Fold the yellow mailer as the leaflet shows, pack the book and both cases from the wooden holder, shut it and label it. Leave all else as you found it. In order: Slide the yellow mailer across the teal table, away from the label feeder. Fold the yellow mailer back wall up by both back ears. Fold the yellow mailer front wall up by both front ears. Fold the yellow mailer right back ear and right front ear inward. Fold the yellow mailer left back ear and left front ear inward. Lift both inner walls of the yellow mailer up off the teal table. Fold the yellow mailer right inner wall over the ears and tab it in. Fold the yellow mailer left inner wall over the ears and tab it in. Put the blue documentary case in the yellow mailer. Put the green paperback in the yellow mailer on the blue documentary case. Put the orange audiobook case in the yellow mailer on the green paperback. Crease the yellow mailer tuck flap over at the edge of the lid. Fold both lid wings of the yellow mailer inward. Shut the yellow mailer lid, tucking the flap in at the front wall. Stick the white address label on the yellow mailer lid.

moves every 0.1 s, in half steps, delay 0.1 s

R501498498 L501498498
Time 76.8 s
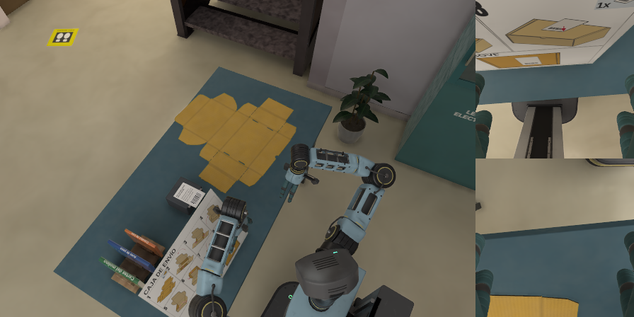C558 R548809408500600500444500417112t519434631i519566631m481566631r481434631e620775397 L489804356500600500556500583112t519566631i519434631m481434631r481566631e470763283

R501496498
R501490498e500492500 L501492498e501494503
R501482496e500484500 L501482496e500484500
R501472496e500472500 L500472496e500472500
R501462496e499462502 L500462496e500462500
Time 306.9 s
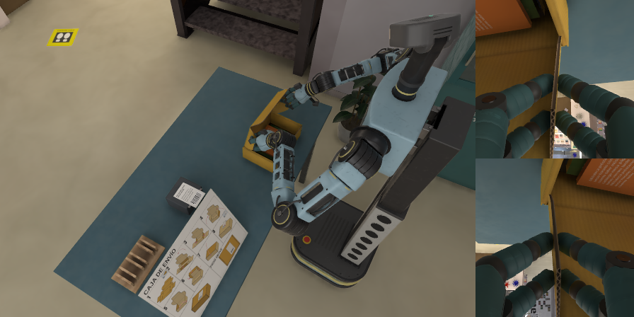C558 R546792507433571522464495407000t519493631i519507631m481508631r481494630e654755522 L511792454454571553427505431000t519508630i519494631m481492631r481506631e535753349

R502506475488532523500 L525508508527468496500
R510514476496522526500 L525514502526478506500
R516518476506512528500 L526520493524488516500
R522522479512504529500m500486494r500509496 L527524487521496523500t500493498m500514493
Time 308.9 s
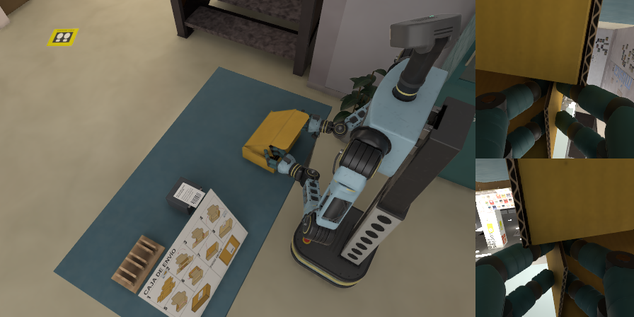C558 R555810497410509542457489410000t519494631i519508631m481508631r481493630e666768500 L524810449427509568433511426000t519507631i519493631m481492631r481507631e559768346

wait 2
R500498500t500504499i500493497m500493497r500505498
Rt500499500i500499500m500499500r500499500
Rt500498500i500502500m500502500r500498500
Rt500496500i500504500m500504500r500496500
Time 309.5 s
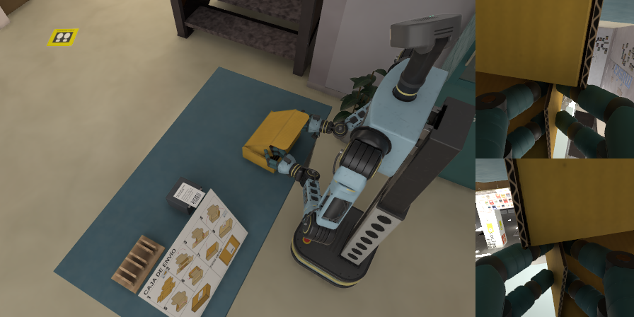C558 R555810497410509542457489410001t519492631i519509632m481509632r481491631e666768500 L524810449427509568433511426000t519507631i519493631m481492631r481507631e559768346

Rt500490500i500510500m500510500r500490500
Rt500489500i500508500m500509500r500489500
Rt500491499
Rt500495499r500497500 Li500514493r500490495
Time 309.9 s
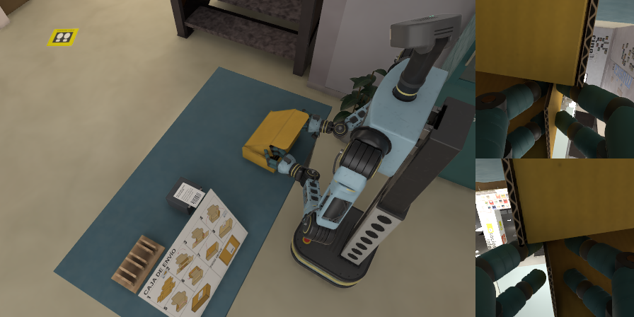C558 R555810497410509542457490410021t519481631i519517631m481517632r481481631e666768500 L524810450427509567433510426000t519507631i519493631m481492631r481506630e559768346

Rt500497500i500503500m500503500r500498501
Rt500500501r500499500 L501498498
R506498500503496499500
R512500503509488495500t500502500
R522498500509484493500
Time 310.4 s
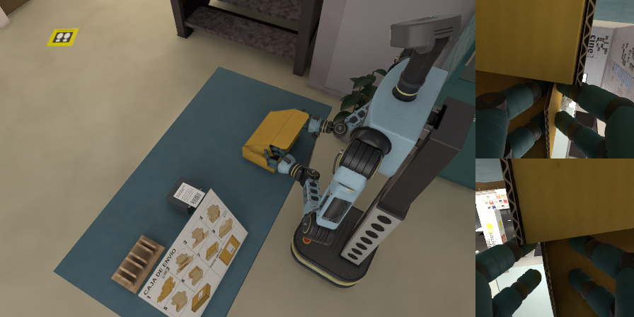C558 R556810497409509541458490410025t519479631i519520632m481520632r481480631e667767502 L524810450427509567433510426000t519507631i519493631m481492631r481506630e559768346

R535496495
R546494486503492497500t500489500i500512499m500512499r500489500
R558492480501496496500t500477500i500524499m500524499r500477500
R558490485503492493500t500467500i500534500m500533500r500467500
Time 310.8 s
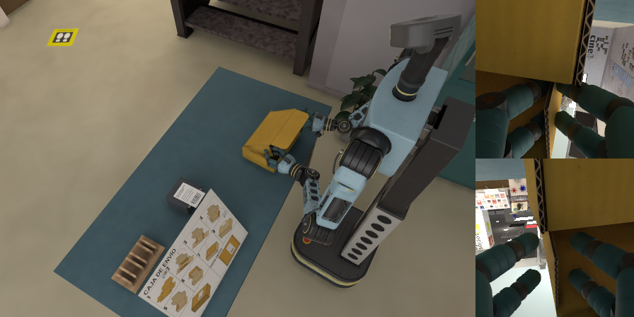C558 R560810496407510536464495407028t519478631i519522631m481522632r481478631e670765504 L524810450427509567433510426000t519507631i519493631m481492631r481506630e559768346

R550488494502486484500t500471500i500530500m500530500r500469500
R538488507503478475500
R528486516504472469500i500510499
R520486519503470467500
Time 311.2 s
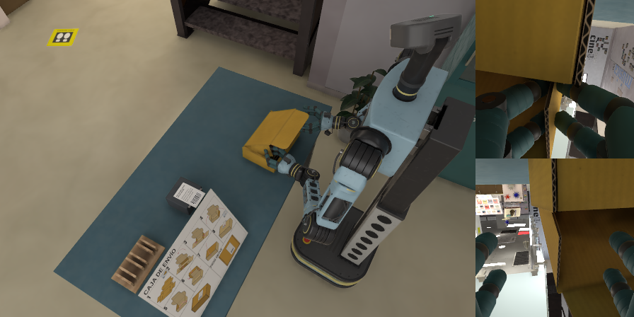C558 R569808495406519528471499404099t519442632i519557632m481557632r481443632e678755512 L524810450427509567433510426000t519507631i519493631m481492631r481506630e559768346

R517484522503468465500
R515484521504468463500 Lm500515492r500491496
R515482521504468463500
R515482521504466463500
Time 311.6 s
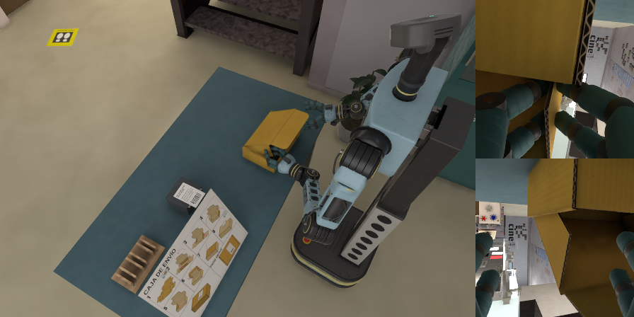C558 R571806498408538512489505401103t519441631i519559631m481559631r481440631e679743522 L524810450427509567433510426000t519507631i519493631m481492631r481506630e559768346

R513480520503466465500
R511478520504468463500
R508476518504468463500
R506472517504468463500
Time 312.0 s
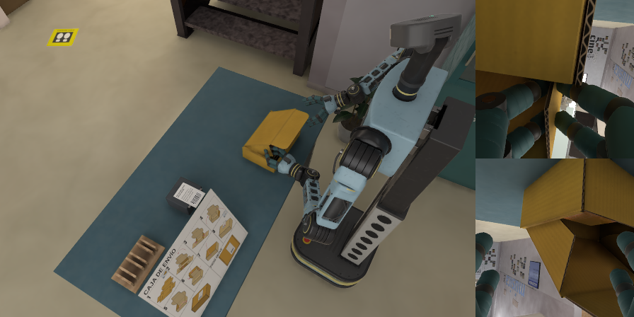C558 R574804502417556497509508401103t519441631i519560631m481559631r481440631e677730530 L524810450427509567433510426000t519507631i519493631m481492631r481506630e559768346

R502468516502468462500
R498464516502468462500
R494458510502468462500
R490454504502466462500
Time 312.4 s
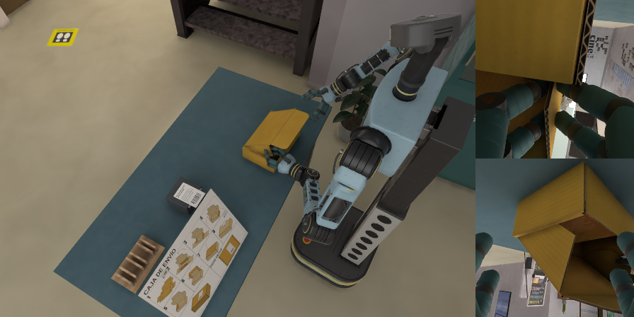C558 R574799505432572486527507404103t519441631i519560631m481559631r481440631e674721534 L524810450427509567433510426000t519507631i519493631m481492631r481506630e559768346

R487448501502466462500
R482444497500464461500
R476442495500466461500
R471444491502466462500
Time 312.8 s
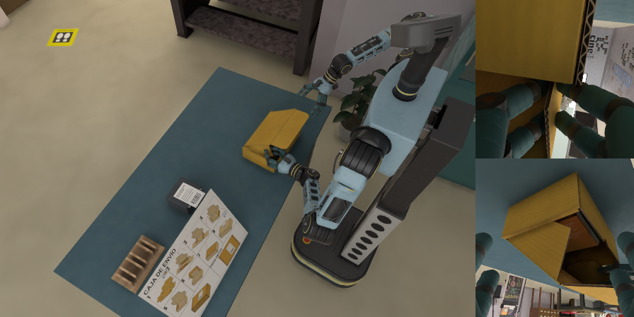C558 R572792506451584477544501410103t519441631i519560631m481559631r481440631e667721536 L524810450427509567433510426000t519507631i519493631m481492631r481506630e559768346

R467448487502466462500e404510519
R461454478504466463500
R454462471504466463500
R446472457504468463500
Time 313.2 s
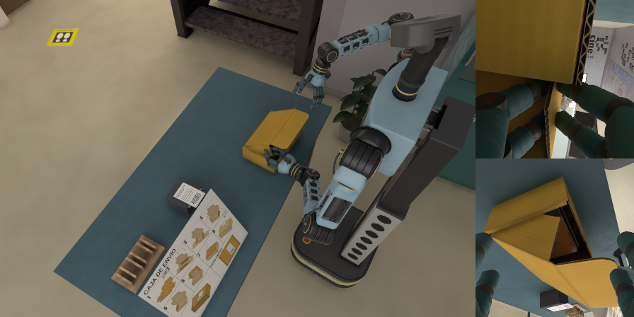C558 R567784504475592471560491420103t519441631i519560631m481559631r481440631e651723539 L524810450427509567433510426000t519507631i519493631m481492631r481506630e559768346

R435484442504468463500
R425498424504468463500
R416510410504468463500 Li500515492r500492497
R409516401506468464500
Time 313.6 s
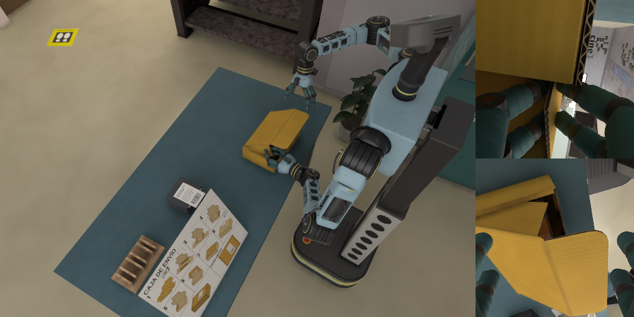C558 R556782495501595470570478432103t519441631i519560631m481559631r481440631e625726534 L524810450427509567433510426000t519507631i519493631m481492631r481506630e559768346

R407520394506468464500
R423516408505474472500
R451510439503484482500
hold
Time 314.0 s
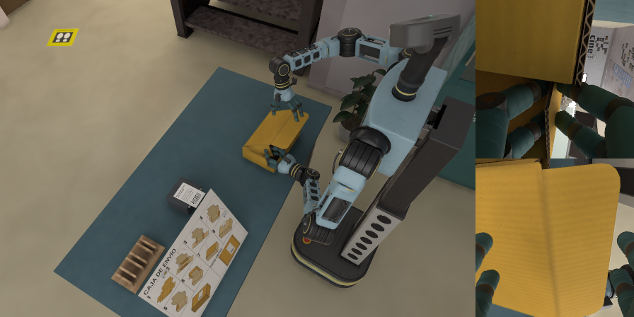C558 R543785479525594474575465444103t519441631i519560631m481559631r481440631e600727518 L524810449427509567433510426000t519507631i519493631m481492631r481506631e559768346

hold
hold
hold
R503500499
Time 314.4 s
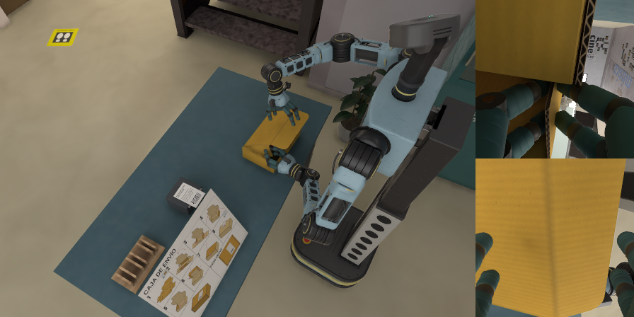C558 R541785478526593475575464445103t519441631i519560631m481559631r481440631e598727517 L524810449427509567433510426000t519507631i519493631m481492631r481506631e559768346

hold
R503500499 L502500501
R503502499
hold
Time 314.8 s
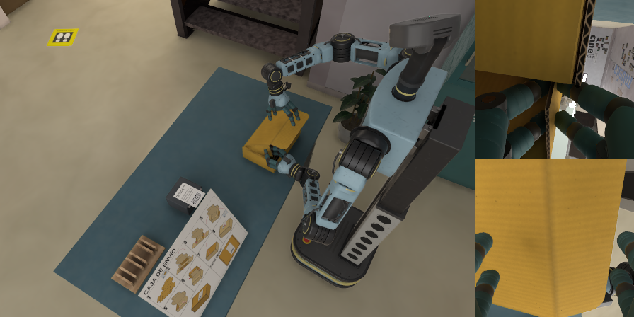C558 R541785477526593475575464445103t519441631i519560631m481559631r481440631e598727517 L524810449427509567433510426000t519507631i519493631m481492631r481506631e559768346

hold
hold
hold
R484504481500494494500e469492466 Lt500497498i500507496m500508496r500496498
R469508464501488487500 Lt500499500i500499500m500499500r500499500
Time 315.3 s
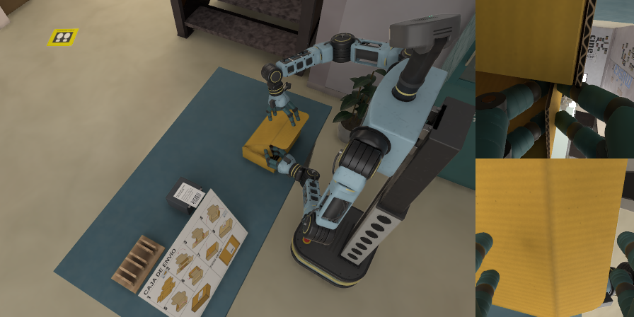C558 R541786477527593475575464445103t519441631i519560631m481559631r481440631e598727516 L524810450427509567433510426000t519508631i519493631m481492631r481507631e559768346

R473514461503488488500 Lt500502500i500498500m500498500r500502500
R488520471 L501500498500502500500t500504500i500496500m500496500r500504500
R507528481 L504500495497510503500t500511500i500489499m500491499r500512500
R517534490 L507498492491516507500t500513500i500488500m500489499r500512500
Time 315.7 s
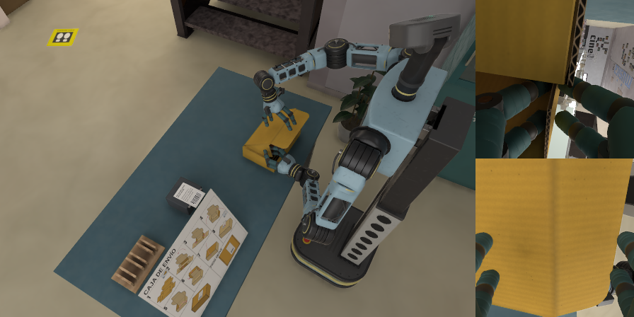C558 R537789472533592478576460449103t519441631i519560631m481559631r481440631e591727508 L524810449428509568432510427008t518513631i519488631m481487631r481511631e558767346

R519534490 L518496481491516507500t500509500i500491500m500493500
R516530492 L527494470494510504500t500503500i500496500m500497500
R511520494 L535494456496504499500
R508512497 L533494451492500493500t500499500
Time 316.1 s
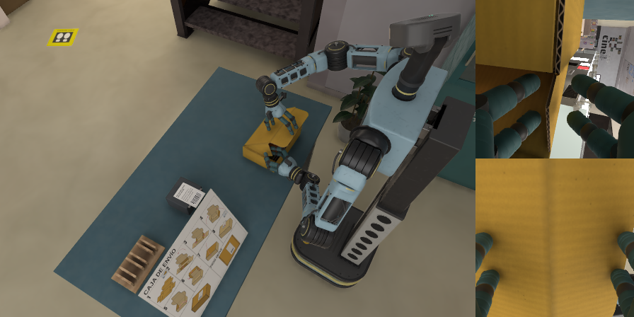C558 R540794470533592478576460449103t519441631i519560631m481560631r481440631e593730508 L527810445432510573427505431025t518521631i519480631m481480631r481520631e557764341

L516496455485496483500
R502502501498500499500t500499499 L495498464477494476500
L478500469473494470500
L469500475472494467500
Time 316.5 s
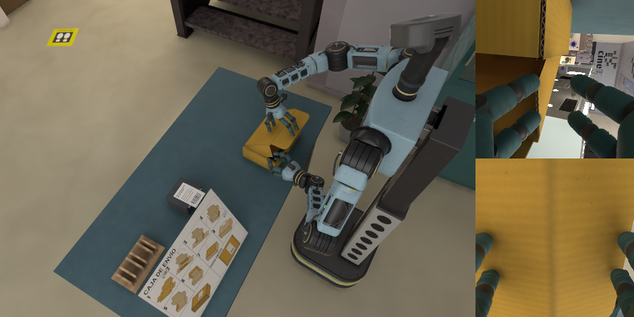C558 R540794470533592478576460449103t519441631i519560631m481560631r481441631e593730508 L528810438432526569430506429024t518520631i519480631m481480631r481520631e556759334

L468500478472494463500
Rt500498500 L468500483472496463500
Rr500499499 L471500486474498462500
L473500491477500461500
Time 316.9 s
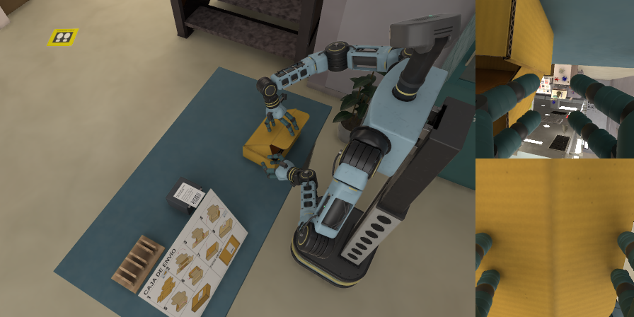C558 R540794470533592478576460449104t519440631i519560631m481560631r481441631e593730508 L522811435438549562433509426024t518520631i519480631m481480631r481520631e550753331

L475500497480502459500
L477500499482504458500
L478502502484506455500
L479502504486508454500
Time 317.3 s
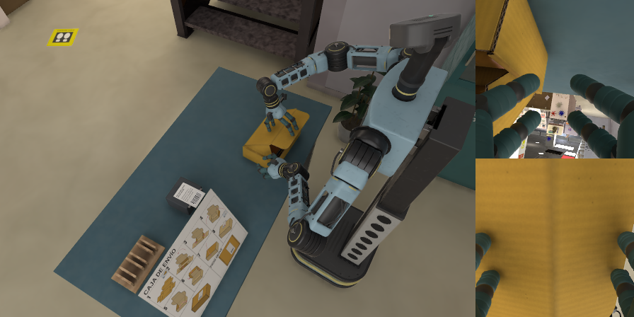C558 R540794470533592478576460449104t519440631i519560631m481560631r481441631e593730508 L518811434453568556435516426024t518520631i519480631m481480631r481520631e543747332

Rt499500500 L480502507488508454500
L479502509490508455500
Rr500498500 L480502511493510454500
L481502514493510452500
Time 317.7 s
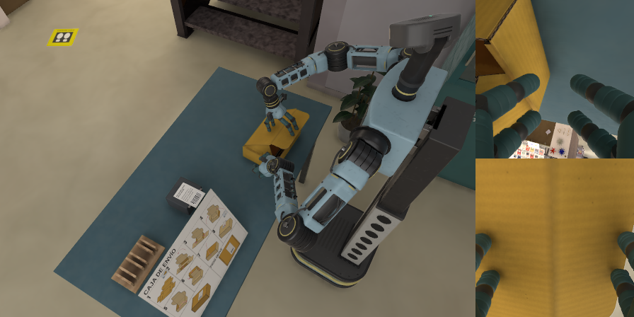C558 R540794470533592478576460449104t518440631i519560631m481560631r481441631e593730508 L515812436474580554437528428024t518520631i519480631m481480631r481520631e536742335

L481502516495510453500
Rt500501500 L484502519496510451500
Rr500499500 L484502519496510451500
Rt501501500 L484500519496510451500
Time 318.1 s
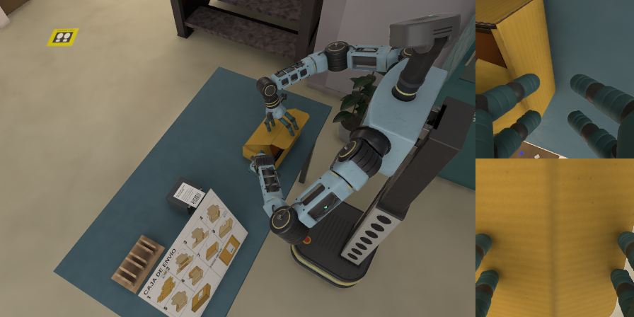C558 R540794470533592478576460449104t518440631i519560631m481560631r481440631e593730508 L512814438499585552442542430024t518520631i519480631m481480631r481520631e530740340

R504500500 L484500519497510454500
L487502521496510455500
L494506526499510461500
L501510530499508465500
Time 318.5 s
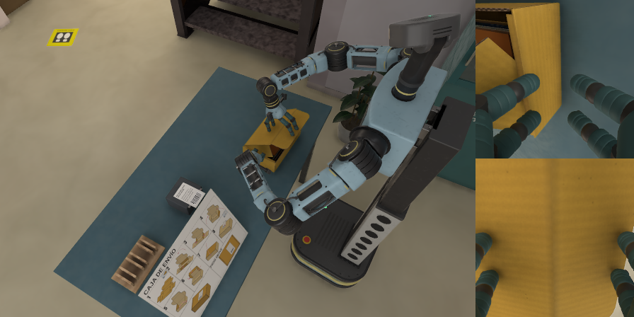C558 R540794470533592478576460449104t519440631i519560631m481560631r481440631e593730508 L509814441523584550451554432024t518520631i519480631m481480631r481520631e527743348

L512518535e490522556
Rr500500501 L520524536498502488500
Rt500500501 L519528527
L514530514
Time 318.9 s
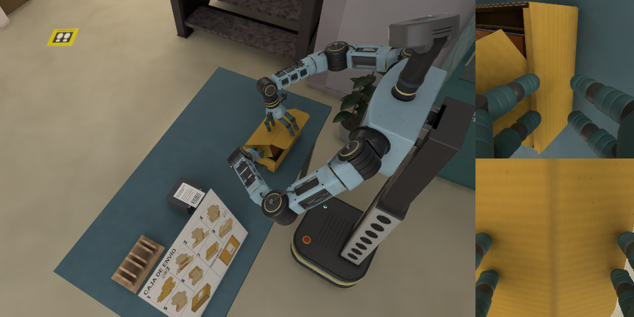C558 R540794470533592478576460449104t519440631i519560631m481560631r481440632e593730508 L512818447533581549455559433024t518520631i519480631m481480631r481520631e526746356

Rr500501500 L507526505
L504520500
Rt500502500i500496501m500496501r500503501 L504518500m500502500
Rt500506501i500490502m500490502r500509502 Li500503500
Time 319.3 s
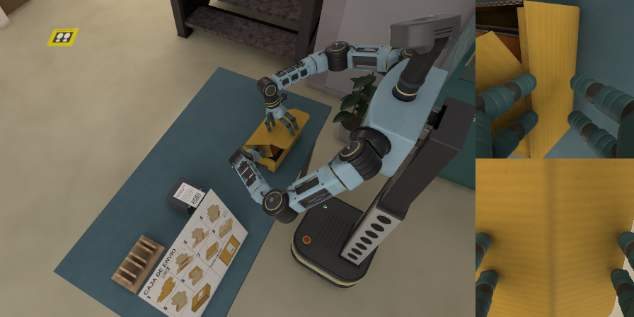C558 R540794470533592478576460449104t519440632i519559631m481559631r481439631e593730508 L512820447533580550455560433028t518520631i519476631m481476631r481520631e527747357

Rt500510502i500484503m500485503r500515503 Li500505499m500505499
Ri500487502 L506514502497500501500m500506499
Rt499504500i500496500m500496500r500509501 Li500507500m500508499
Rt499499499i500503499m500502499r500504500 Li500508500m500509499
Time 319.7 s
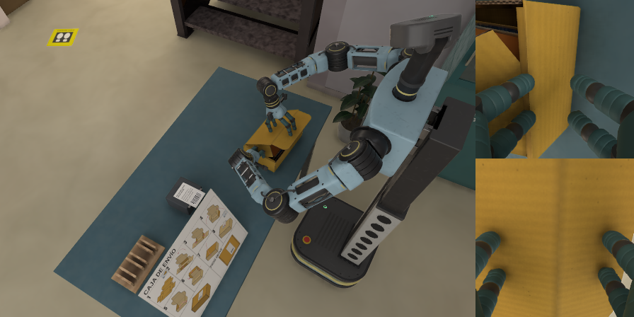C558 R540794470533592478576460449083t519448633i519547634m481548634r481446633e593731508 L512820447534580550455560434028t518520631i519476631m481475632r481520631e527748357

Rt500497499i500506499m500505499r500501500 Li500509499m500510498
R504500501500500500500t500504500i500496500m500496500r500507501 Li500510499m500511498
R507500505500504500500t500509501i500487500m500487500r500515501 Li500510499m500512498
R510504506504504506500t500514501i500479500m500480500r500523501 Li500511499
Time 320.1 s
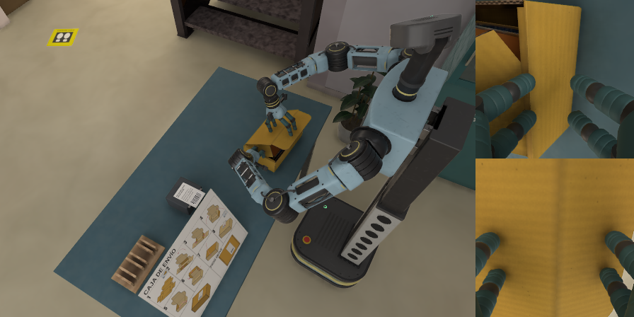C558 R540794470533592478576460448080t519450632i519546633m481546633r481448633e593731508 L512820447534579550456561434028t518520631i519476631m481476632r481520631e527748357

R512510503511504515500t500514499i500480498m500480498r500524499 Li500511499m500513497
R513516499519502527500t500513499i500485498m500484498r500521498 Li500512499m500513497
R512520498521500532500t500503499i500498499m500497499r500509498e526492536 Lm500514496
R507520499523500533500t500498500i500503500m500502500r500501499 Li500512498
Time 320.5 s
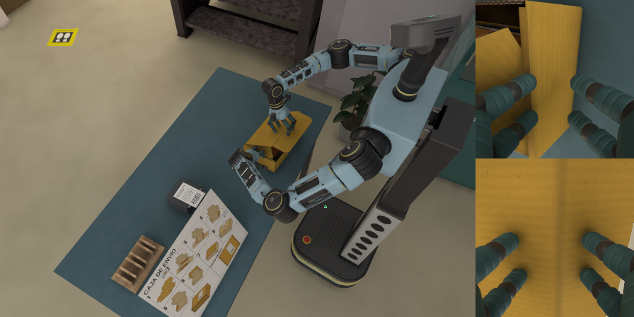C558 R542796470522597485579474444049t518464632i519529632m481530632r481470632e597731513 L512820447534579550456561434027t518520631i519478632m481478632r481520631e527748357

R503520499523500533500t500493500i500510500m500509500r500491500 Li500513497m500513496
R501518498522500531500t500494499i500511499m500510499r500489499 Lm500499500
R503516499520500530500t500494499i500511499m500511499r500487499 Li500515497m500493502
R502514501518500529500t500499499i500506499m500506499r500494499 Li500516496m500492502
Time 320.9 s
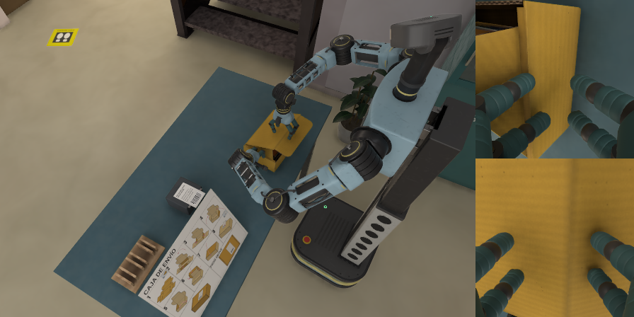C558 R542799470504600498581495442068t518457631i519540631m481541632r481460631e599729517 L512820447535579550456561434028t518520631i519476632m481486629r481520631e527748358

R500512500517500526500 Li500517496
R499512502517500526500t500502500i500496500m500497500r500504500 Lm500497501
R497512501516500524500t500507500i500487500m500487500r500513500 Li500518496
R496512505516500524500t500511499i500479498m500479498r500519498
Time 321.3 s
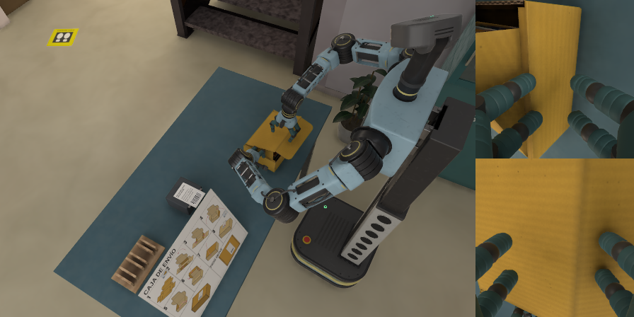C558 R541801470489599507581513443067t518459631i519542631m481542631r481461631e601729518 L512820447534579550456561434028t518520631i519477632m481481631r481520631e527748358

R496512505517500522500t500516498i500473496m500473496r500524496 Li500519495
R498510506515500521500t500514498i500479496m500479496r500518496
R499508504513500520500t500497501i500508501m500507501r500491501 Li500520495
R496508505513500520500t500494502i500513503r500486503 Li500521494
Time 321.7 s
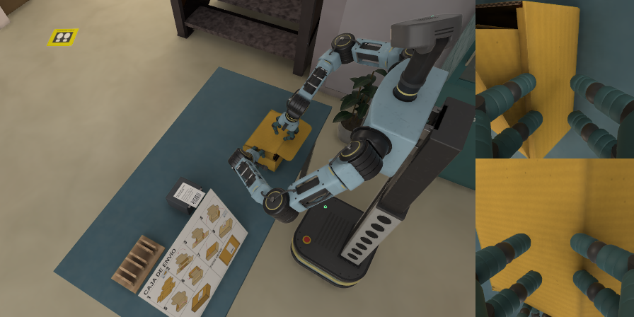C558 R541803471478596516579527444031t519473630i519520629m481525629r481480628e601730518 L512820448534579550456561434027t518520631i519477632m481482631r481520631e527748358

R497508503512500518500m500512502 Lm500498500
R497506501510500513500i500506501m500508501 Li500522494m500497501
Ri500504500r500498500
R500502500503500503500i500503500 Li500523493
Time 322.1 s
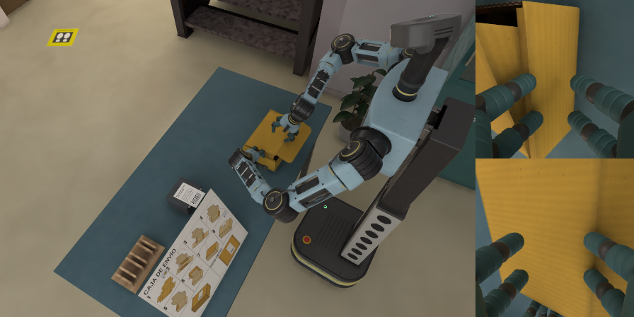C558 R540803472470593521576536446049t518467631i519532631m481535631r481467631e601730518 L512820448534579550456561434027t518520631i519477632m481482631r481520631e527748358

Ri500501500 Lm500496501
Rm500502501
Rm500501501 Li500524492m500495501
hold
R499500504500498500500m500501500 Li500525492
R495500507500494500500m500500499 Lm500494501
